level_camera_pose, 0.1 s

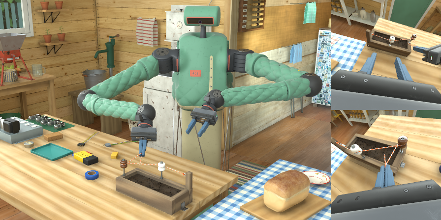R -104 682 1626, -6 64 -77, -100 0 8, 1. L 122 594 1650, -50 53 -68, -80 0 60, 50. Camera 806, 0 29 96, 100 0 0
R474670657494564423400500508001 L531649663450553432420500560050

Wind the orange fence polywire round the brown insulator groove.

R472671658496563422400500505000
